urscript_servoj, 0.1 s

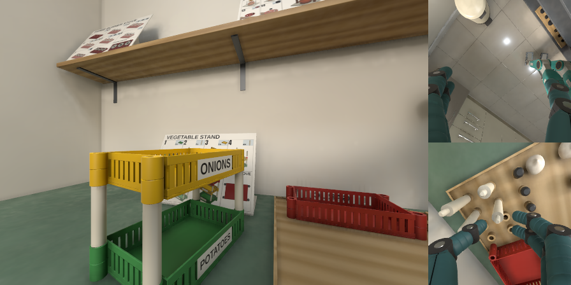R joints 93 115 -98 57 -67 87 27, 261 -760 1031, -1 0 -100, -39 92 0, 35, tips 0 -27 146, 12 26 146, -12 25 147. L joints 99 134 -73 115 -66 101 -84, 234 522 1116, 0 0 -100, 0 -100 0, 126, tips 0 75 145, 12 -74 147, -12 -74 147. Torso joints 465. Base. Head -24 0. Camera 189 -37 1087, 91 -41 0, -41 -91 0
servoj([1.6254, 2.0047, -1.7084, 0.9990, -1.1689, 1.5255, 0.4744]) # right
rq_move(184) # right
set_thumb([0.000, -0.027, 0.146]) # right
set_index([0.012, 0.026, 0.146]) # right
set_middle([-0.012, 0.025, 0.147]) # right
servoj([1.7341, 2.3462, -1.2777, 2.0087, -1.1441, 1.7637, -1.4659]) # left
rq_move(0) # left
set_thumb([0.000, 0.075, 0.145]) # left
set_index([0.012, -0.074, 0.147]) # left
set_middle([-0.012, -0.074, 0.147]) # left
set_torso([0.465])
set_base([0.000, 0.000, 0.0000])
set_head([-0.4200, -0.0012])

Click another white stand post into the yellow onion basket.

servoj([1.5999, 1.9916, -1.7395, 1.0047, -1.1347, 1.4764, 0.4723]) # right
set_index([0.012, 0.025, 0.147]) # right
servoj([1.7339, 2.3451, -1.2770, 2.0089, -1.1441, 1.7641, -1.4645]) # left
set_head([-0.4207, 0.0007])
